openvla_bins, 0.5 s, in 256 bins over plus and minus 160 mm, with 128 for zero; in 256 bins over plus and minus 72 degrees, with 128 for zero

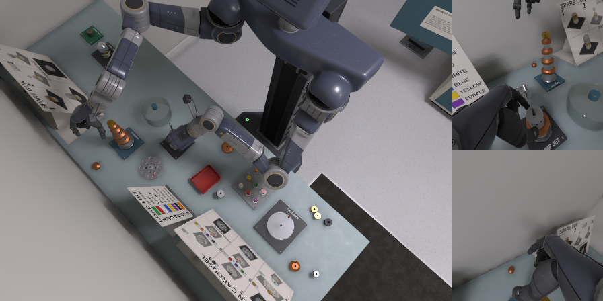R -453 -54 1106, -3 64 77, -99 -10 5, 48, tips 15 4 125, 15 89 126, 6 43 74, -10 41 66, -21 39 59. L -195 -55 1282, -23 1 97, 82 -54 20, 24, tips 15 -19 124, 16 -72 126, 6 -45 63, -10 -43 56, -22 -42 51. Base. Camera 1300, 0 -33 -94

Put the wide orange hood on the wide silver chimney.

128 128 128 128 128 128 127 128 128 128 128 128 128 128 128 128 128 128 128 128 128 128 191 144 124 127 132 138 117 128 137 128 128 118 128 128 129 137 128 129 134 128 130 133 128 128 128
